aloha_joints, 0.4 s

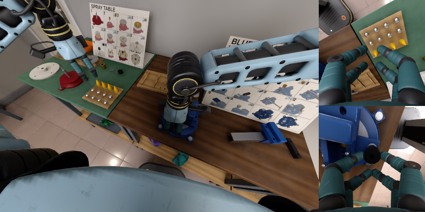R joints 120 19 -101 122 -67 75 97, 296 -2 95, 0 0 -100, -100 -1 0, 25, tips 19 -20 130, 19 21 130, -19 6 127, -19 -6 127. L joints 106 77 -81 111 -77 111 89, 399 350 181, 0 0 -100, 62 79 0, 16, tips 19 17 131, 19 -16 131, -19 -16 131, -19 16 131. Torso joints 618. Base. Camera 123 15 456, 55 11 -83, 19 -98 0
[1.849, 1.337, -1.410, 1.935, -1.346, 1.944, 1.552, 0.14, 0.019, 0.017, 0.131, 0.019, -0.016, 0.131, -0.019, -0.016, 0.131, -0.019, 0.016, 0.131, 2.086, 0.336, -1.765, 2.138, -1.161, 1.312, 1.688, 0.23, 0.019, -0.020, 0.130, 0.019, 0.021, 0.130, -0.019, 0.006, 0.127, -0.019, -0.006, 0.127, 0.618, 0.000, 0.000, 0.000]

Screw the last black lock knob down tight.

[1.849, 1.337, -1.410, 1.935, -1.345, 1.944, 1.553, 0.14, 0.019, 0.016, 0.131, 0.019, -0.016, 0.131, -0.019, -0.016, 0.131, -0.019, 0.016, 0.131, 2.025, 0.353, -1.708, 2.169, -1.203, 1.360, 1.275, 0.27, 0.019, -0.023, 0.130, 0.019, 0.024, 0.130, -0.019, 0.009, 0.126, -0.019, -0.009, 0.127, 0.618, 0.000, 0.000, 0.000]
